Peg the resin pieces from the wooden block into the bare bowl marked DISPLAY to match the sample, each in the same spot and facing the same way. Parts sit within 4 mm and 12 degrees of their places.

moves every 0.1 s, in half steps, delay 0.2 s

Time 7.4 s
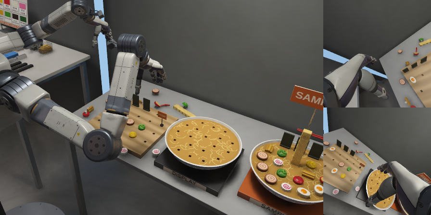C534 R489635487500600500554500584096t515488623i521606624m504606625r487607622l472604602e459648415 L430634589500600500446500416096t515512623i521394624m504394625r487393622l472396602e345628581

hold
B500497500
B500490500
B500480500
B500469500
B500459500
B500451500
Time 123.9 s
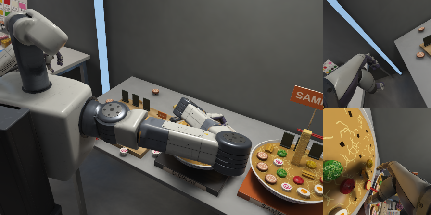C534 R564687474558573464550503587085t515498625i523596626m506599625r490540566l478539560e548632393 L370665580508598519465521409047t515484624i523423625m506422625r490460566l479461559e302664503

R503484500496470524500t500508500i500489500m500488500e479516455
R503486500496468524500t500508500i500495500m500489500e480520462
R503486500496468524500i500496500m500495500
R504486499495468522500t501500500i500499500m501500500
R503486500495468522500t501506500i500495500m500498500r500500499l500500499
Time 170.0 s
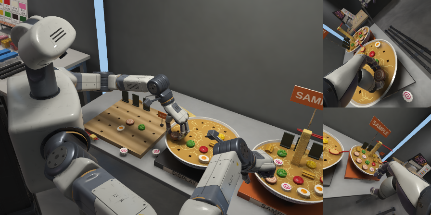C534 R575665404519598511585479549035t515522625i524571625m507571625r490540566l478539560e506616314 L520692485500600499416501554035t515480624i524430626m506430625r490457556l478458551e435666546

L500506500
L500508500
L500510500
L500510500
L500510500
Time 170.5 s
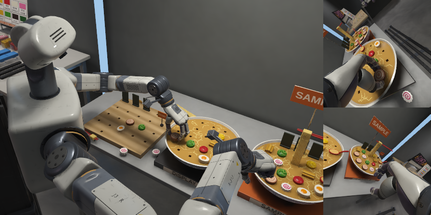C534 R575665404519598511585479549035t515522625i524571625m507571625r490540566l478539560e506616314 L520694485500600499416501554035t516480624i524430626m506431625r490457556l478458551e435667545

L500510500
L500510500
hold
L500502500
hold
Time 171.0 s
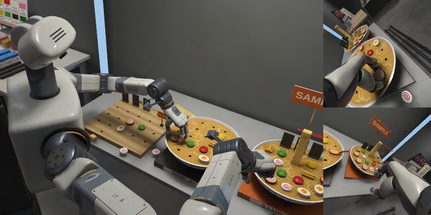C534 R575665404519598511585479549035t515522625i524571625m507571625r490540566l478539560e506616314 L519697485500600499416501554035t516480624i524430626m506431625r490457556l478458551e434668545

hold
Lt501488498i499507499m500505499
Lt501500500i500501500m500501500
Lt500502500i500498500m500498500
Lt500504500i500496500m500496500
Lt500507500i500490500m500490500r500501502l500501501
Lt500507500i499490499r500504504l500501503
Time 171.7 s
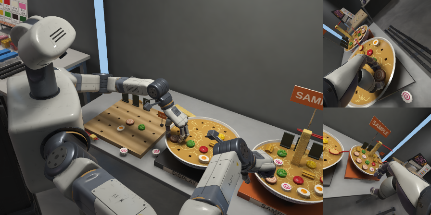C534 R575665404519598511585479549035t515522625i524571625m507571625r490540566l478539560e506616314 L519697485500600499416501554037t516482624i525429626m506430625r490457556l478458551e434668545

Lt500507500i499490499m500494500r500501505l500501503
Lt499507500i499497500r500501503l501502506
Li500501500r500499505
L498502501t499507500i500503500m500499500l500500503
Ll500500502
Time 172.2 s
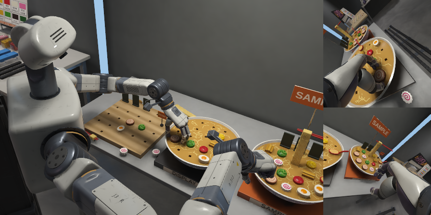C534 R575665404518598511585479549035t515522625i524571625m507571625r490540566l478539560e506616314 L520697485500600499416501554051t515485624i524417625m507421625r490459560l478460555e434668545

Lt500508500r500500502l500500502
L498494501
L498478501r500501501e505484506
L498460501t500508500r500501501
L498450501
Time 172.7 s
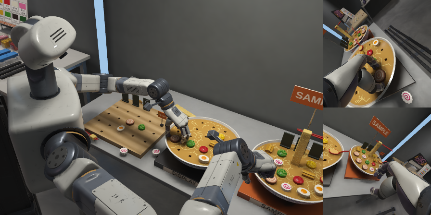C534 R575665404518598511585479549035t515522625i524571625m507571625r490540566l478539560e506616314 L520697485500600499416501554051t515486624i524420625m507420625r490459565l478461559e434668545

L500450500t500496500m500501500
L502456499t500494500
L501470502t500493500
L500486500
hold
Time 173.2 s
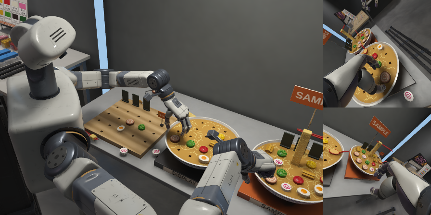C534 R575665404519598511585479549035t515522625i524571625m507571625r490540566l478539560e506616314 L520685485500600499416501554055t515490624i524420625m507420625r490460566l478461560e437662546

L500498500
hold
hold
hold
Lt500501501i500499501
